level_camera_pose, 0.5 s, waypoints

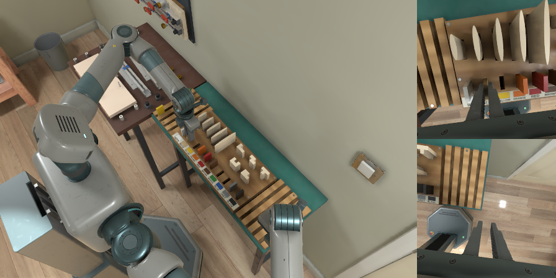R 141 1033 252, 0 100 0, 59 0 -81, 21. L -154 1173 759, 0 100 0, 60 0 -80, 9. Base. Camera 1200, -5 84 53, 100 6 0
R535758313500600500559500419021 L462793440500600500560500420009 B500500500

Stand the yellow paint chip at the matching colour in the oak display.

L461788440500600500559500419023 B501500500
